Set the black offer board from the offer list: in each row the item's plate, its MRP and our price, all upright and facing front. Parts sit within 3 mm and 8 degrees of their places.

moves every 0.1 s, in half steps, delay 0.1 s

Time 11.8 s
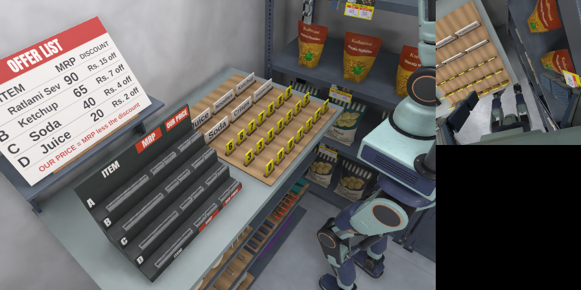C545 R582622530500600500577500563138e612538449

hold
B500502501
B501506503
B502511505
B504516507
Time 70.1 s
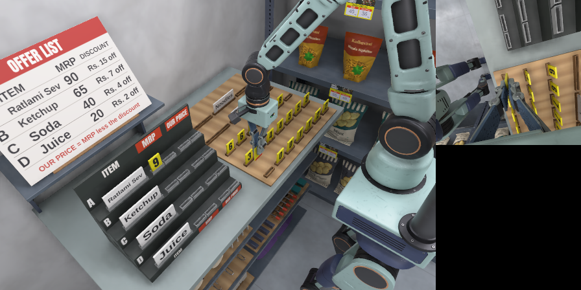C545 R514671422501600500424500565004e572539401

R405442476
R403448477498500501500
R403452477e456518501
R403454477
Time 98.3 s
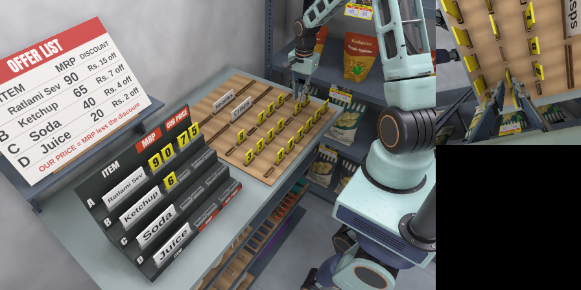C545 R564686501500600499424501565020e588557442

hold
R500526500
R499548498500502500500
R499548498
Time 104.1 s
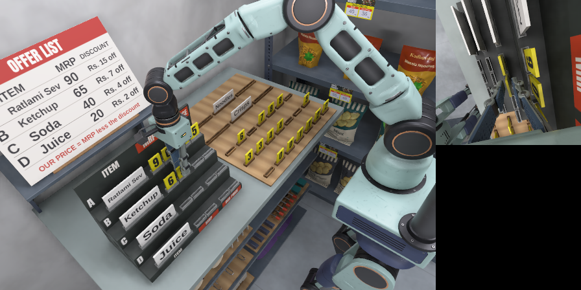C545 R459667402501600500424501565020e538559404

hold
hold
hold
hold
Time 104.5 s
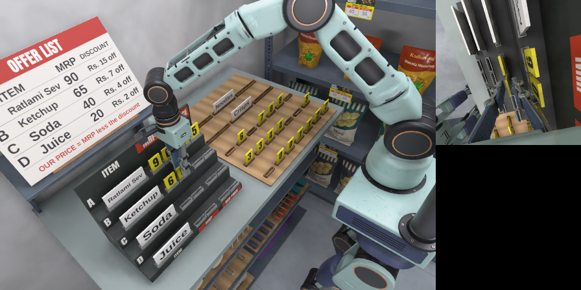C545 R459667402501600500424501565020e538559404

hold
hold
R500476500
R504452503
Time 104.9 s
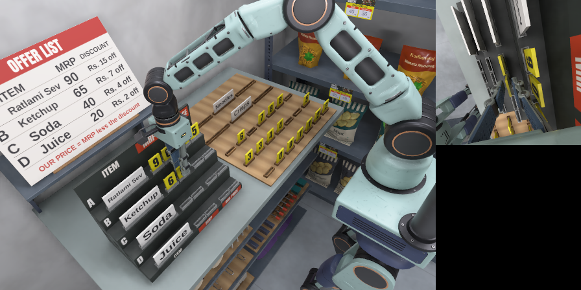C545 R459665402501600500424501565020e538558403

R518448514
R534458530
R550472545
R563486554
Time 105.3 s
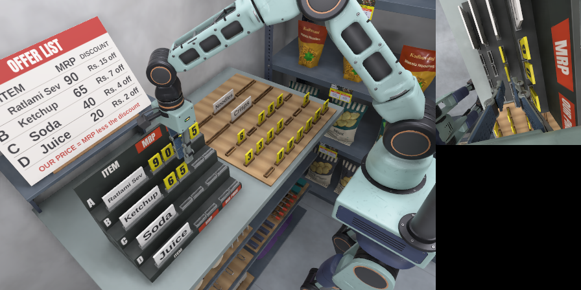C545 R465656408500600500424500565020e547552404

R568498561
R572506568
R577512574
R577514574
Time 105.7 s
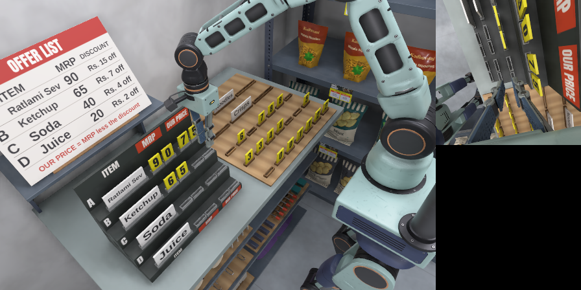C545 R482657423500600499424500565020e558546408

R578516576
R578518576
R577520574
R578522576
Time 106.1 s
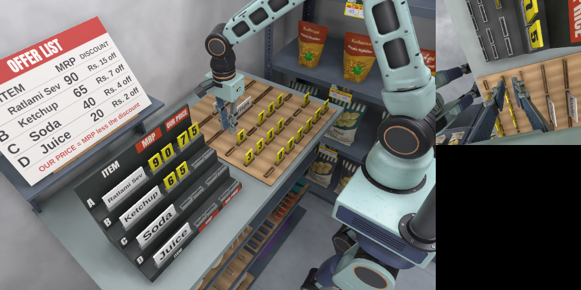C545 R499661439500600499424501565020e567543411

R576522577
R576524577
R575522575
R575524575
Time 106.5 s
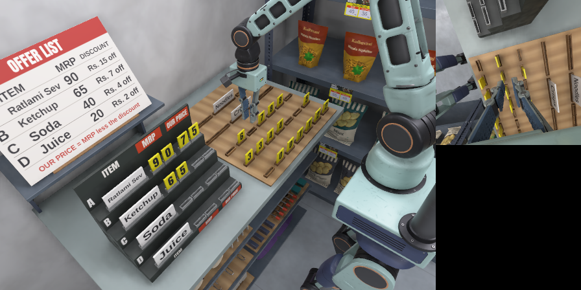C545 R516665456500600499424501565020e573543416

R578524578
R576524577
R575522575
R575522575
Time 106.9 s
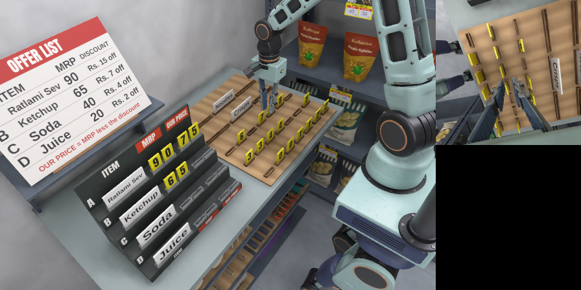C545 R533671473500600499424501565020e579545423

R576524577
R576526577
R576524577
R576524577
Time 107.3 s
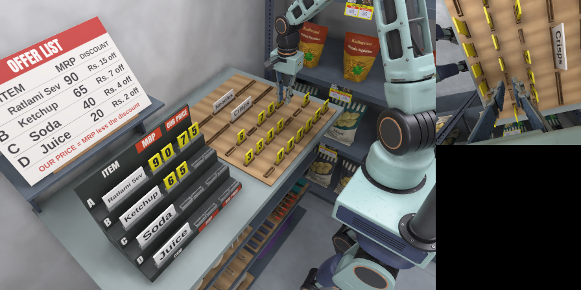C545 R550676490500600499424501565020e585550433

R575526575
R571526573
R564524565
R558522557
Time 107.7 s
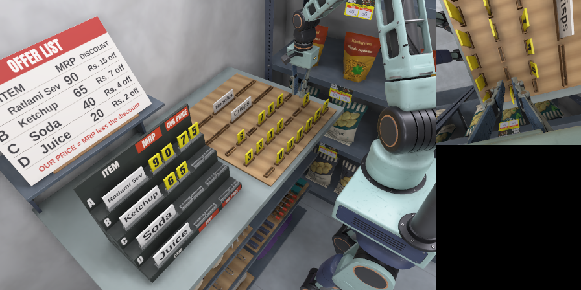C545 R566682505500600498424501565020e591557443

R546522547
R535520537502502499500
R518512520
R505502506502500499500
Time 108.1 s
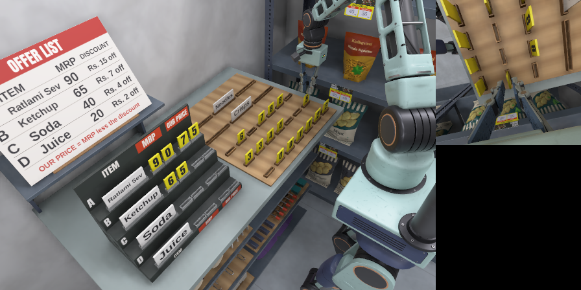C545 R574686513500600499424501565020e594562448

hold
hold
R499526498
R501548497502500499500
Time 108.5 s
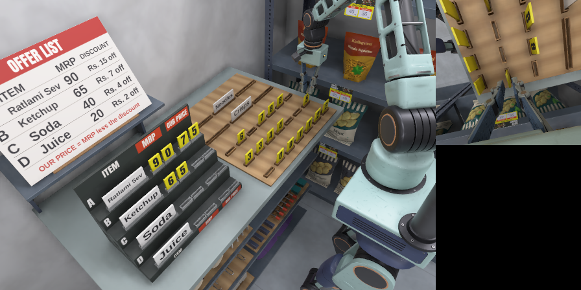C545 R574688513501600499424501565020e594563448

R501548497
R500534500500500500480
R500518500
R500508500
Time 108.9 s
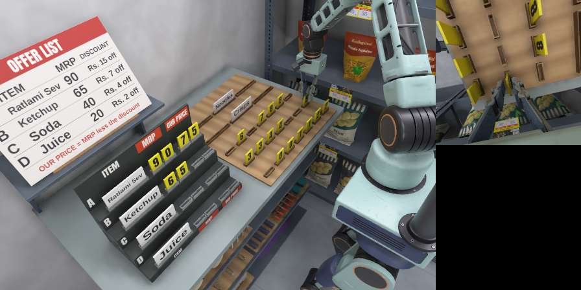C545 R574696513501600499424501565011e593567452

R500502500
hold
hold
R500500500
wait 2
R500460500
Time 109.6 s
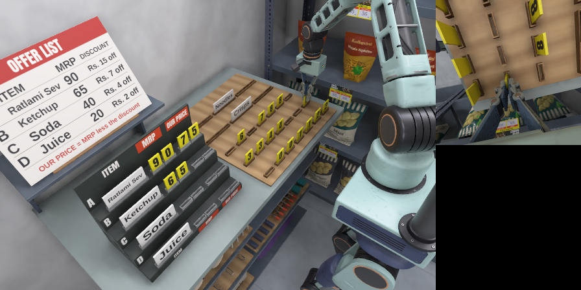C545 R574696513501600499424501565004e593567452

R496420497
R483410482
R464422466
R446438450500500500500
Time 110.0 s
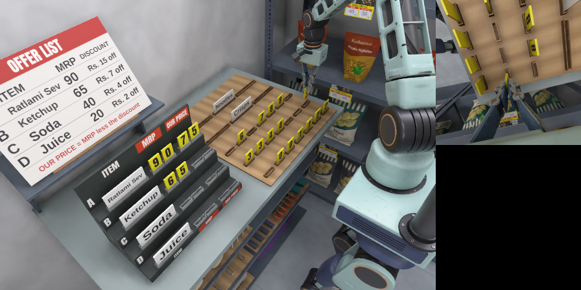C545 R573683511501600500424501565004e594559445

R433450436
R427460428
R423468426
R423474426
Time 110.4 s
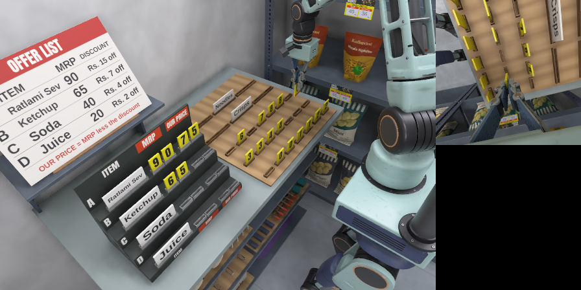C545 R556670496501600501424500565004e587548431

R421478426
R421480425
R421480426
R421482425
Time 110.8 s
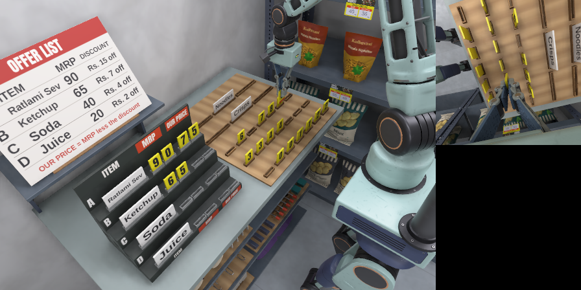C545 R539665480501600500424500565004e581544422

R422484424
R423484426
R421482425
R421482425
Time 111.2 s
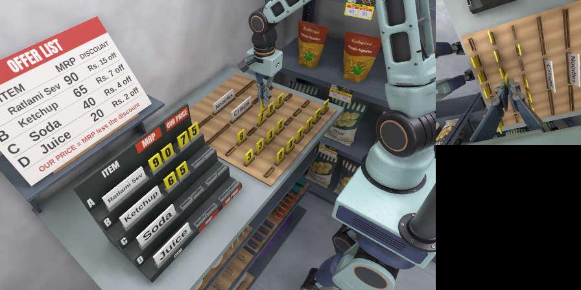C545 R521661463501600500424501565004e576542415

R421484425
R423486426
R421486425
R421486425
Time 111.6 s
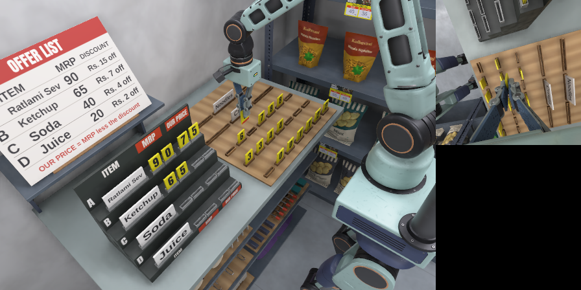C545 R504658447501600501424501565004e569543412

R421488425
R421490425
R420492423
R423498426
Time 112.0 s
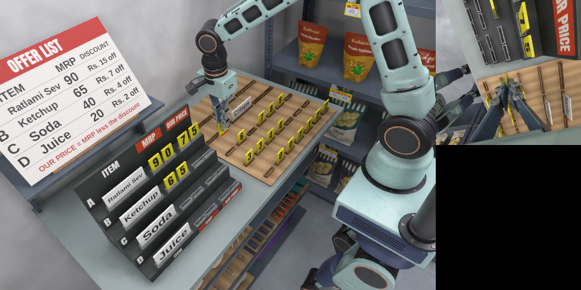C545 R486655430501600501424501565004e559546409

R424504427
R436512439
R456516459499500503500
R477510480
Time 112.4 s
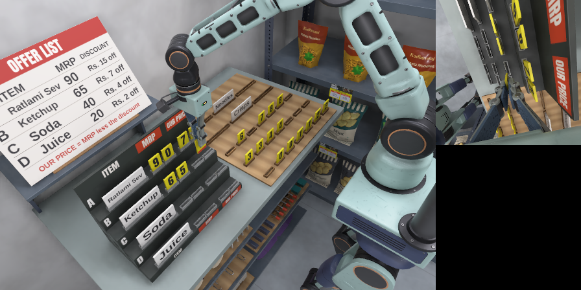C545 R471657416502600501424501565004e549551407

hold
hold
hold
R500522500499500498500
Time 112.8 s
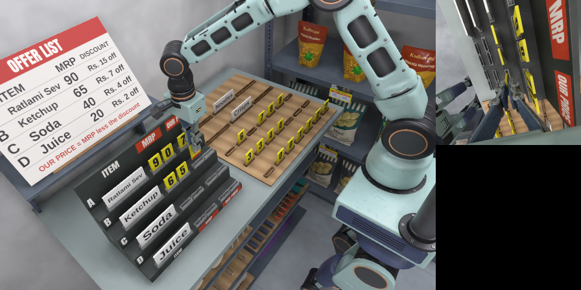C545 R469657414500600500424500565004e549551407

R500542500
R500542500
R500530500
R500518500
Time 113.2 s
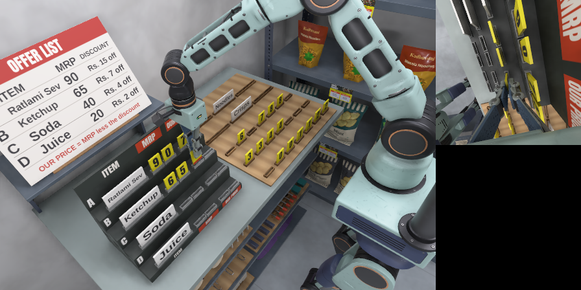C545 R469664414501600500424501565004e546554408

R500512500500500500514
hold
hold
hold
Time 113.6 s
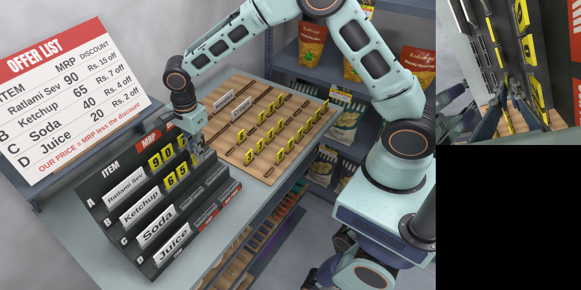C545 R469667414501600500424501565014e545555409

hold
hold
R500476500
R504452503
R518448511
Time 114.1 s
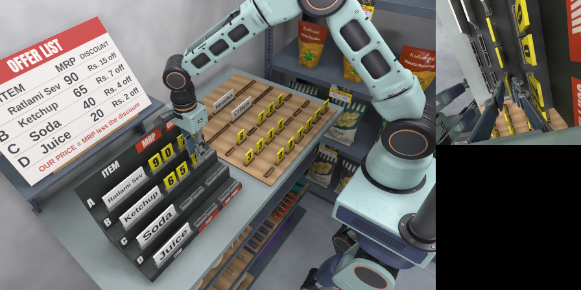C545 R469663414501600500424501565020e547553408

R533456524
R545474541
R555492556
R559506570
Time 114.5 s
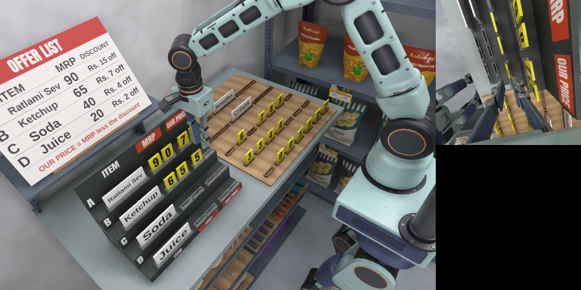C545 R477655421501600500424501565020e556547409

R563514579
R563522583
R563526588
R563530588
